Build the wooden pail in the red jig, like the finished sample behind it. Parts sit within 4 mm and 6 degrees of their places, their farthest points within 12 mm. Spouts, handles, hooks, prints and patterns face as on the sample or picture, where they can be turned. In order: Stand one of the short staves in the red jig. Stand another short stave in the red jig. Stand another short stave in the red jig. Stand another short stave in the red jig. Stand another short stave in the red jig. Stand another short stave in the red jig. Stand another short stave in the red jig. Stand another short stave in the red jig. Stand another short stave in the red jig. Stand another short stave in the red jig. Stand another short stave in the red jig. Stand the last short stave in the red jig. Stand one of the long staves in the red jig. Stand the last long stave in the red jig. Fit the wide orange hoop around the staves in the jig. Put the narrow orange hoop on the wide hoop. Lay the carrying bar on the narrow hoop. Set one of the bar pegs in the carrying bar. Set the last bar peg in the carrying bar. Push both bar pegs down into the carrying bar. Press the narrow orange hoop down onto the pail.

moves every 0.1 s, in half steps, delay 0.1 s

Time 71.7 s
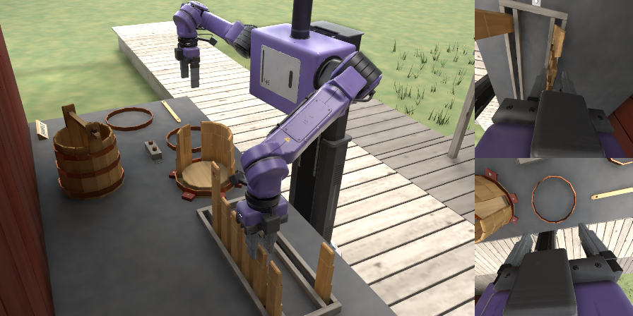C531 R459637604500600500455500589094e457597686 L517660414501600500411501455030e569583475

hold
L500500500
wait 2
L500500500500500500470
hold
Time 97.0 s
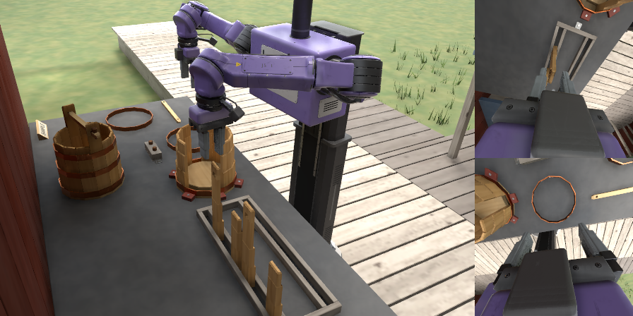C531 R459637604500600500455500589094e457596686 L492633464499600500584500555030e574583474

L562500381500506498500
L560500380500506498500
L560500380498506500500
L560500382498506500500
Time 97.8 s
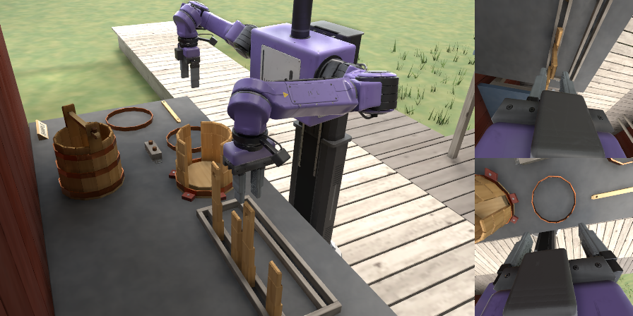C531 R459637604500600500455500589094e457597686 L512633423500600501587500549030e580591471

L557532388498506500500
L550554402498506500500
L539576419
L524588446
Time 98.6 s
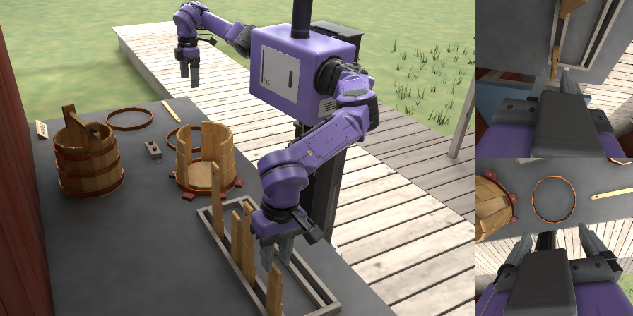C531 R459637603500600500455500589094e457597686 L524656401500600500589500545030e572601469

L498536500
L500522500
hold
hold
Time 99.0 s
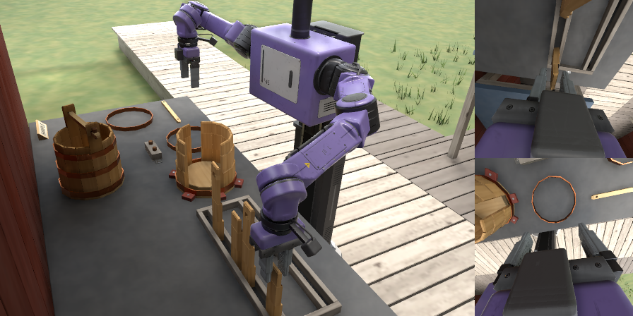C531 R459637603500600500455500589094e457597686 L524661401500600500589500545030e573603469

hold
hold
hold
L498500500500500500470
hold
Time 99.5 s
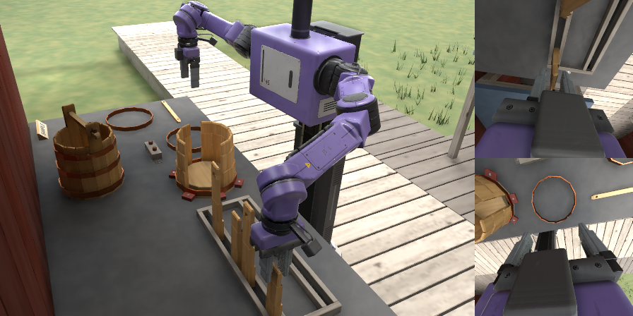C531 R459637604500600500455500589094e457597686 L524661401500600500589500545012e573603469

hold
hold
L500494500
L500484500
L500464500
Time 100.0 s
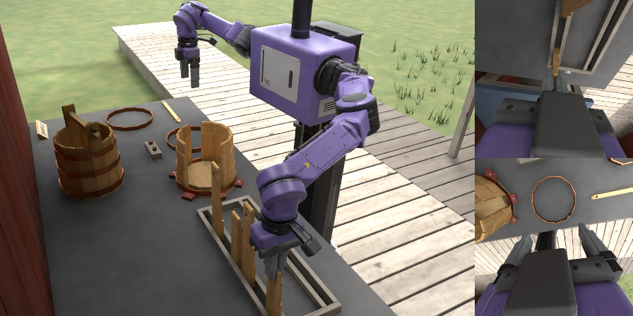C531 R459637603500600500455500589094e457597686 L524660401500600500589500545008e572603469

L500440502
L501424510500504500500e506476500
L502422524500512500500e528474500
L504440548500526500500
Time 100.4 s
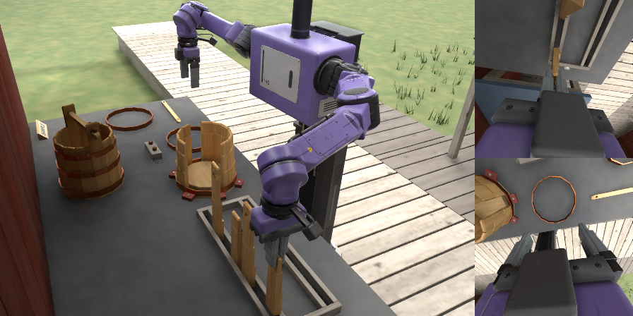C531 R459637604500600500455500589094e457597686 L524648402500600500591500542008e574599470

L506464577500542500500
L508484601502556500500
L507494619502564498500
L500500626502568498500
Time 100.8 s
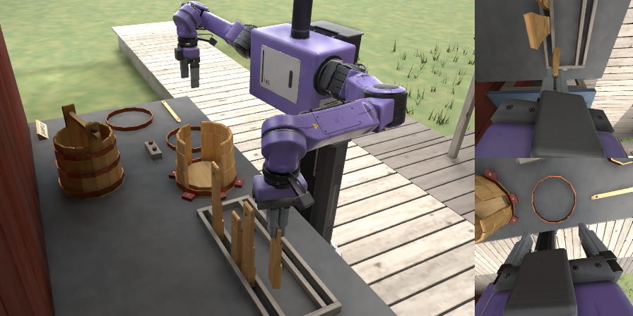C531 R459637603500600500455500589094e457597686 L525643421500600499600500508008e591597470

L490504630502572498500
L474506626504572500500
L460508623504572500500e512508501
L448510618502572500500e492504497
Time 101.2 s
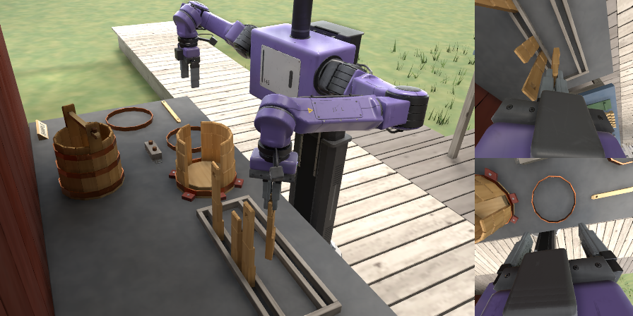C531 R459637604500600500455500589094e457597686 L521644441500600499595500469008e599598471

L441512616502572500500e474504494
L437512615502572500500
L437512615502570500500
L437512615502570500500
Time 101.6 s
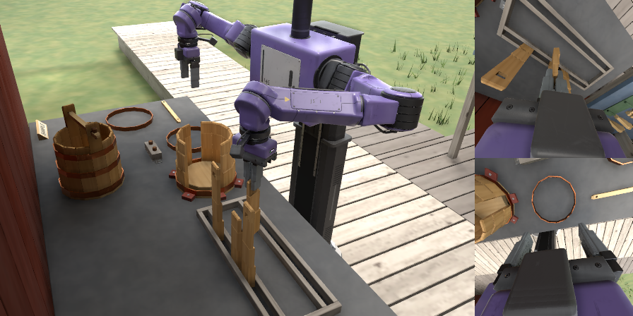C531 R459637604500600500455500589094e457596686 L510646461500600499573499431008e594598470

L437510613502570500500
L437510613502570500500
L437510613500570500500e428496500
L437510613500570502500
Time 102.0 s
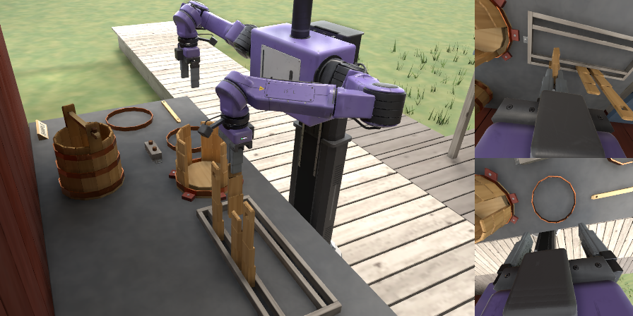C531 R459637604500600500455500589094e457596686 L499648482500600500536499407008e582596469

L437512611502570502500
L437510611502570500500
L437510611502570500500e408506519
L437510607500566500500
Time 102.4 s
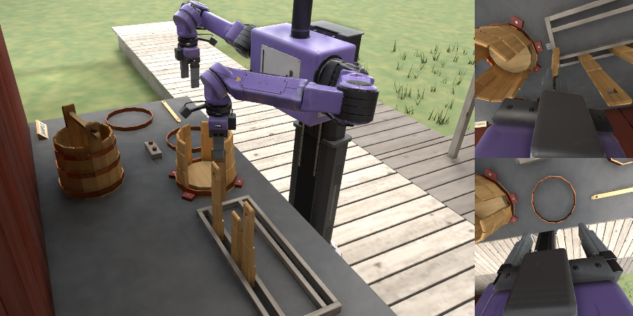C531 R459637603500600500455500589094e457596686 L488650502500600500493500400008e566595472

L440510598502560502500
L438510575502548502500
L434510547502534502500
L436510521500518502500
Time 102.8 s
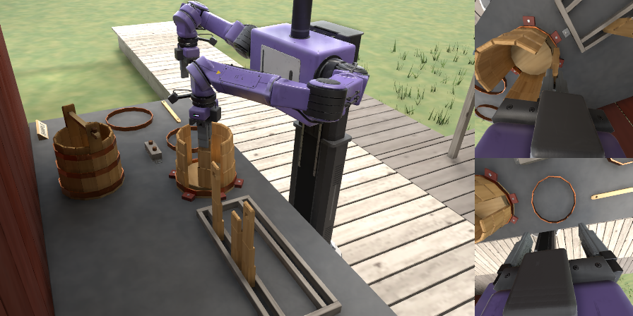C531 R459637604500600500455500589094e457596686 L476652517500600501461500408008e551597477

L450508504
L468506497
L484502495500500500500
Le494512502
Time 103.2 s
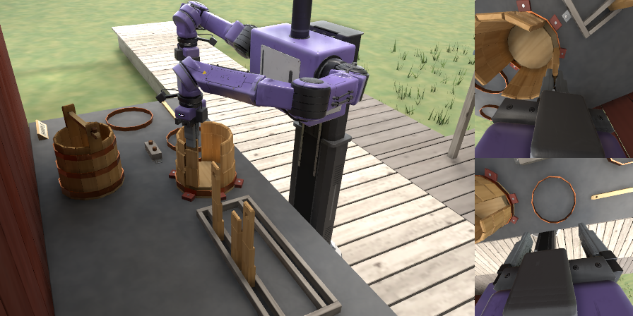C531 R459637604500600500455500589094e457597686 L469653518500600500458500409008e545598480

hold
hold
hold
L500506502
L498512502500498502500
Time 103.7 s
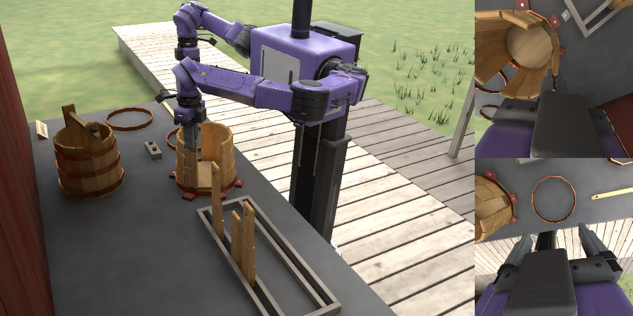C531 R459637604500600500455500589094e457597686 L469653517500600500458500409008e545600480

L498522502
L498526500
L500528502
L500524500
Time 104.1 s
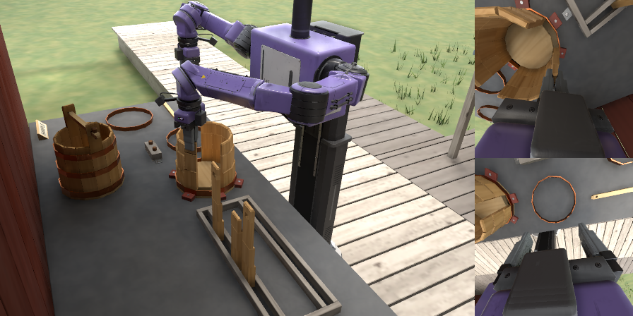C531 R459637604500600500455500589094e457597686 L469657518499600500459500409008e544602480

hold
hold
L500500500
hold
hold
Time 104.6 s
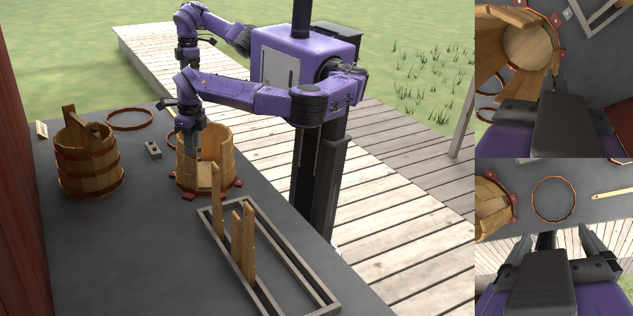C531 R459637604500600500455500589094e457597686 L469659518499600500459500409008e544602480

L500500500500500500522
hold
hold
hold
L500494500
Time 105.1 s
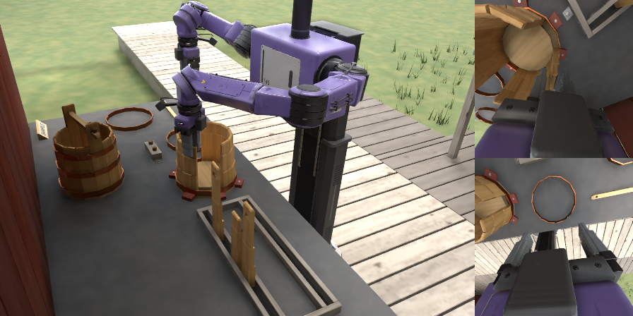C531 R459637604500600500455500589094e457597686 L469659518499600500459500409030e544602480

L500484500
L504466498500498500500
L510448495500492500500
L527444486500478500500
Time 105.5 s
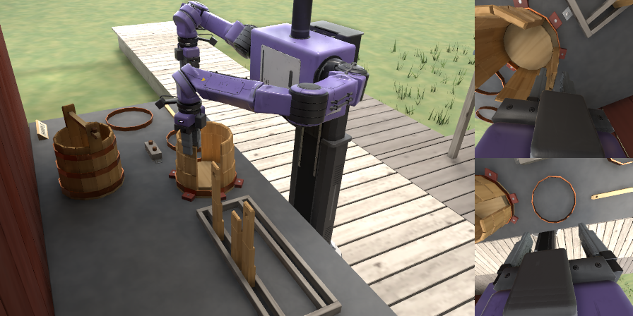C531 R459637604500600500455500589094e457597686 L469655518499600500460500409030e545599480

L550454476500460500500
L573470462500440500500e573470470
L588482447500424498500e593474465
L593490435500414498500e603482466
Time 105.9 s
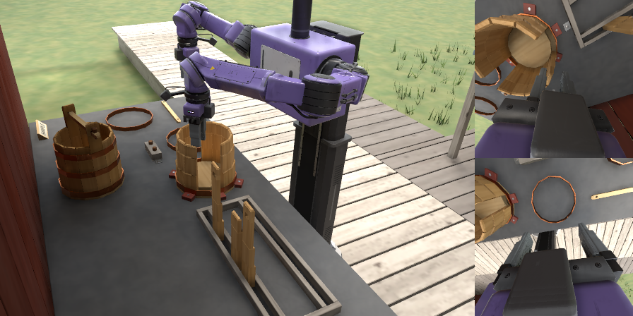C531 R459637604500600500455500589094e457597686 L480647511499600500492500400030e557593475

L592496425500410498500
L585496416500408498500
L576496408500408498500
L566494399500408498500
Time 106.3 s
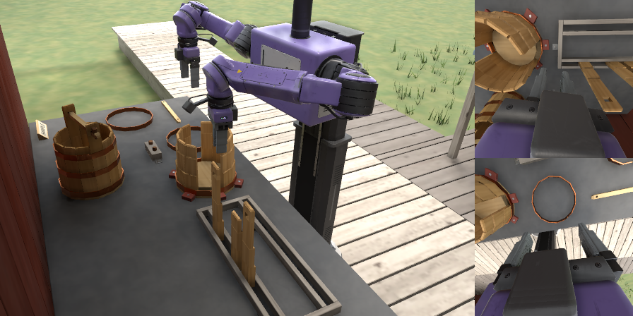C531 R459637604500600500455500589094e457597686 L494646499499600500540500409030e576591471

L559494392500408498500e579510494
L551494388500408498500
L543494385500408498500
L531496382500408498500
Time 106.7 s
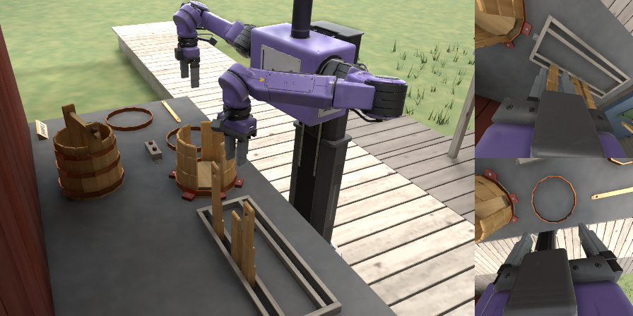C531 R459637604500600500455500589094e457596686 L504645480499600500584501445030e589593470

L519494381500408498500
L505496382500408498500
L489496381498410498500e472494500
L481504390498416500500
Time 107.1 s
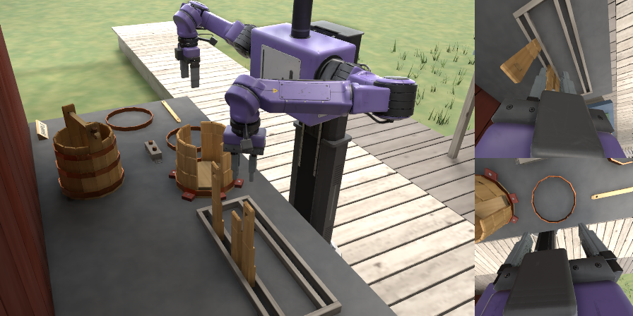C531 R459637604500600500455500589094e457596686 L508644459500600501600500500030e589591471

L475516406498428500500
L480536428498446500500
L488554455498466500500
L494562475498484500500
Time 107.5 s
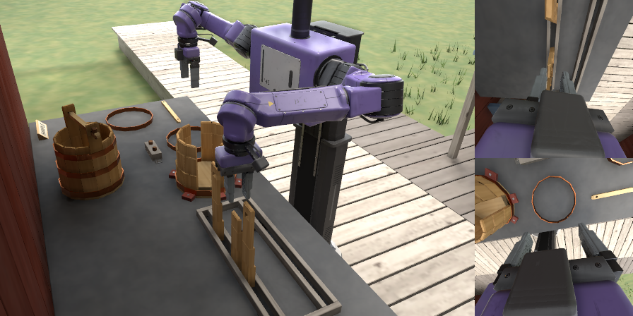C531 R459637604500600500455500589094e457596686 L504648443500600501591499541030e582592470

L499560492498494500500
L500552496
L500542500
L500528500
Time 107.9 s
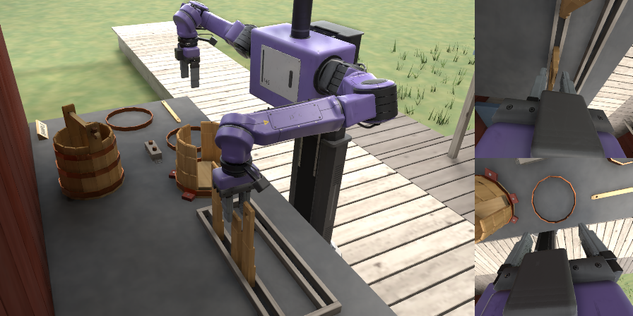C531 R459637603500600500455500589094e457596686 L503658441501600500589499545030e581595470

L500514500
hold
hold
hold
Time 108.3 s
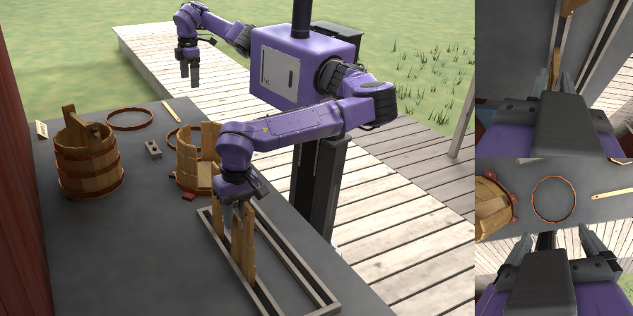C531 R459637604500600500455500589094e457596686 L503661441501600500589500545030e581595470

L500500502500500500470
hold
L500500500
hold
L500494500
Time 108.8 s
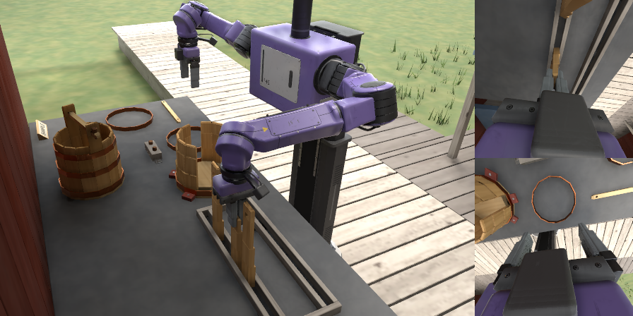C531 R459637604500600500455500589094e457596686 L503661441501600500589500545008e581595470

L500484500
L500464500
L500442500e504484504
L499428508500506500500e506484504
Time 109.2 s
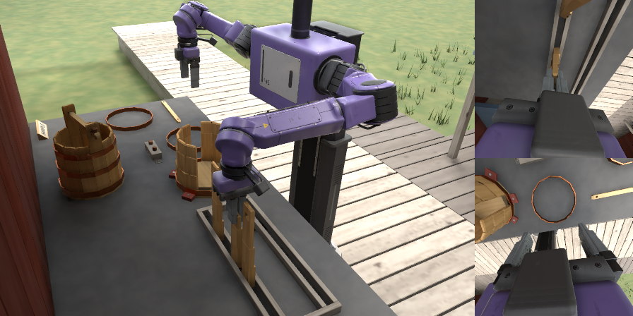C531 R459637603500600500455500589094e457596686 L503654441500600500589500545008e582594470

L500426520500516500500
L503440542500532500500
L505460567500550500500
L507480589500566500500
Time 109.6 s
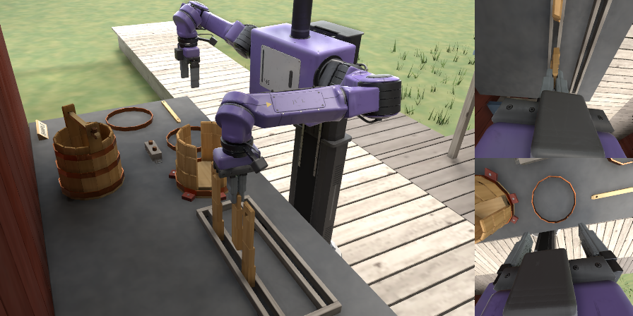C531 R459637603500600500455500589094e457597686 L504645447500600500596500529008e584591471

L508492603502578500500
L503498611502586500500
L497502612502590498500e506508498
L485508609500590498500e486508497
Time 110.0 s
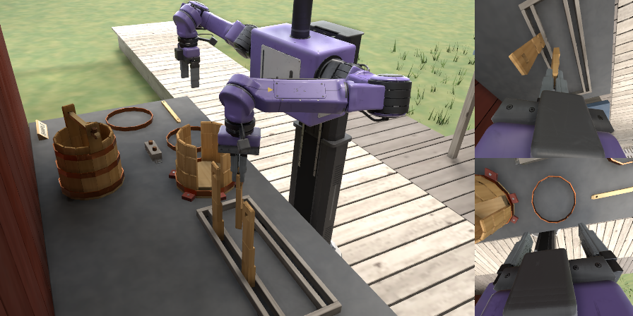C531 R459637604500600500455500589094e457597686 L504644469500600500596500471008e588591471

L471512606500590500500
L456516601500588500500
L444518596502588500500
L438520593502588500500
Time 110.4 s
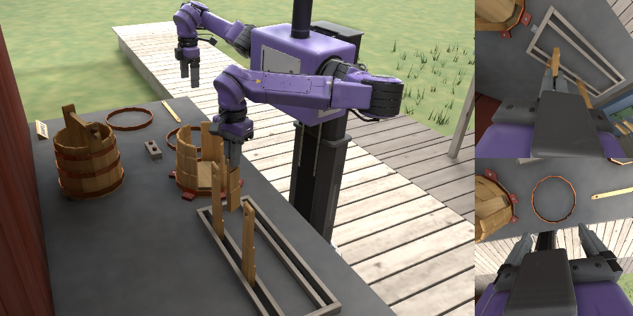C531 R459637604500600500455500589094e457596686 L498646485500600499571499429008e580591471

L434520593502588500500e417512507
L434520593502586502500
L435520591502582502500
L441520588502568502500
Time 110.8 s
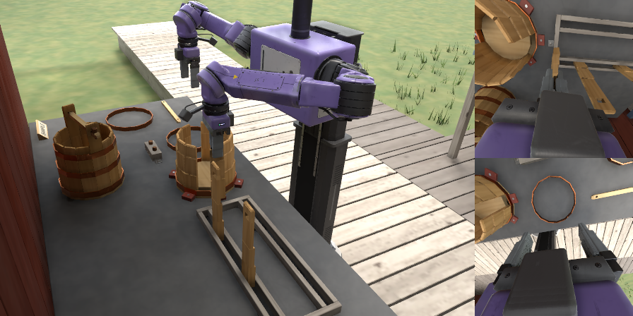C531 R459637604500600500455500589094e457597686 L486650502500600500524500403008e565593473

L451518582500546502500
L465512567500526502500e444508520
L478508548
L488504529
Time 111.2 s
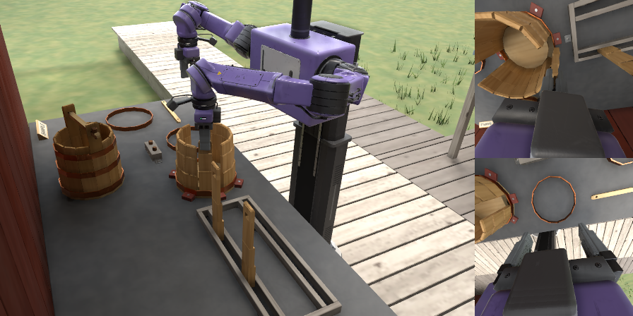C531 R459637604500600500455500589094e457596686 L479652514500600500502500400008e554594476

hold
hold
hold
L498508500
L498516500
